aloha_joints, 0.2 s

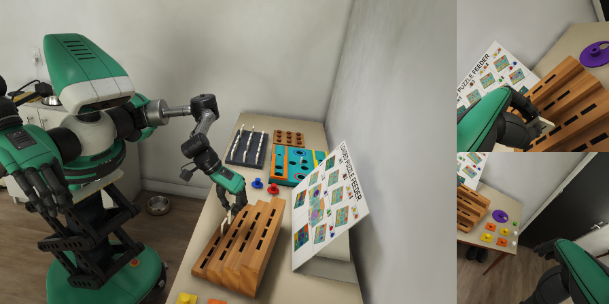R joints 32 115 25 107 113 -85 26, 437 -348 366, 0 0 -100, 100 0 0, 96, tips 15 -12 123, 21 106 124, 4 106 125, -13 107 122, -28 104 102. L joints 122 23 -95 88 63 -86 75, 642 48 160, 7 12 -99, -98 -18 -9, 3, tips 15 -37 124, 24 -55 125, 6 -56 125, -10 -42 56, -22 -41 51. Torso joints 131. Base. Camera 972 -601 755, -42 77 -48, 86 51 7
[2.133, 0.395, -1.657, 1.542, 1.092, -1.507, 1.301, 0.03, 0.015, -0.037, 0.124, 0.024, -0.055, 0.125, 0.006, -0.056, 0.125, -0.010, -0.042, 0.056, -0.022, -0.041, 0.051, 0.562, 2.003, 0.436, 1.866, 1.968, -1.490, 0.449, 1.00, 0.015, -0.012, 0.123, 0.021, 0.106, 0.124, 0.004, 0.106, 0.125, -0.013, 0.107, 0.122, -0.028, 0.104, 0.102, 0.131, 0.000, 0.000, 0.000]

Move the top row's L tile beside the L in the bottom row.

[2.066, 0.399, -1.687, 1.654, 1.030, -1.517, 1.420, 0.00, 0.017, -0.050, 0.119, 0.022, -0.049, 0.123, 0.006, -0.049, 0.122, -0.010, -0.042, 0.056, -0.021, -0.041, 0.051, 0.562, 2.003, 0.436, 1.866, 1.968, -1.490, 0.449, 1.00, 0.015, -0.012, 0.123, 0.021, 0.106, 0.124, 0.004, 0.106, 0.125, -0.013, 0.107, 0.122, -0.028, 0.104, 0.102, 0.131, 0.000, 0.000, 0.001]
